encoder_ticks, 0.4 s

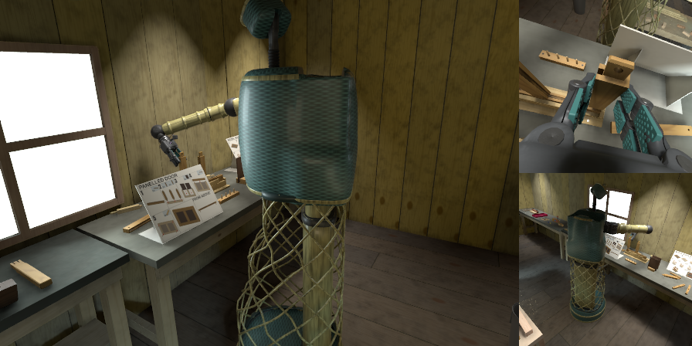R joints 85 54 79 78 123 107 -133, 688 -409 265, -66 28 -70, 39 92 0, 40. Torso joints 822. Base. Camera -145 1304 738, 19 -94 -29, -98 -19 -4
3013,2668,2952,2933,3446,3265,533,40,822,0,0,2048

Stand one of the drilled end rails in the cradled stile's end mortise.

2999,2660,2945,2920,3435,3249,520,30,822,0,0,2048
